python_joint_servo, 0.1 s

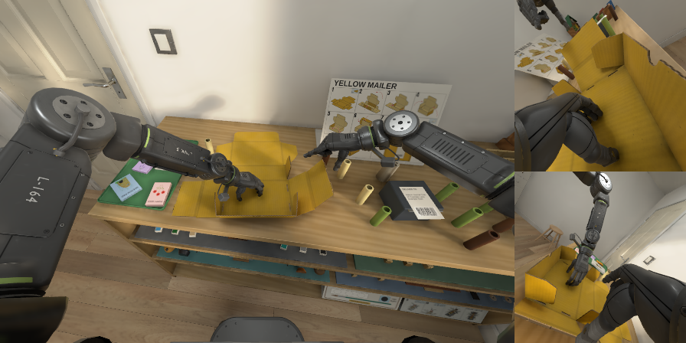R joints 68 59 -72 91 128 -54 -64, 528 -191 170, 8 33 -94, 21 92 34, 61, tips 12 -10 103, 13 89 104, 5 37 63, -8 33 56, -18 33 52. L joints 100 17 -142 89 -22 7 119, 513 25 15, 1 -1 -100, -33 94 -1, 56, tips 12 -5 104, 18 -73 105, 3 -74 105, -10 -74 102, -23 -74 92. Torso joints 764. Base. Head 0 49. Camera 129 -1 582, 66 0 -75, 0 -100 0
right.servo_j([1.185, 1.038, -1.261, 1.589, 2.233, -0.948, -1.118])
right.gripper.move(0.061)
right.move_thumb(0.012, -0.010, 0.103)
right.move_index(0.013, 0.089, 0.104)
right.move_middle(0.005, 0.037, 0.063)
right.move_ring(-0.008, 0.033, 0.056)
right.move_little(-0.018, 0.033, 0.052)
left.servo_j([1.742, 0.296, -2.483, 1.555, -0.381, 0.127, 2.082])
left.gripper.move(0.056)
left.move_thumb(0.012, -0.005, 0.104)
left.move_index(0.018, -0.073, 0.105)
left.move_middle(0.003, -0.074, 0.105)
left.move_ring(-0.010, -0.074, 0.102)
left.move_little(-0.023, -0.074, 0.092)
torso.move(0.764)
base.move(0.000, 0.000, 0.000)
head.move(-0.002, 0.850)

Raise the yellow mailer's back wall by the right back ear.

right.servo_j([1.252, 0.932, -1.309, 1.523, 2.089, -0.936, -1.069])
right.gripper.move(0.048)
right.move_thumb(0.012, 0.001, 0.104)
right.move_index(0.013, 0.078, 0.106)
right.move_middle(0.006, 0.037, 0.062)
right.move_little(-0.018, 0.033, 0.050)
left.servo_j([1.717, 0.293, -2.482, 1.532, -0.382, 0.134, 2.078])
left.gripper.move(0.059)
left.move_thumb(0.018, -0.004, 0.104)
left.move_middle(0.001, -0.080, 0.107)
left.move_little(-0.023, -0.075, 0.092)
head.move(-0.003, 0.847)
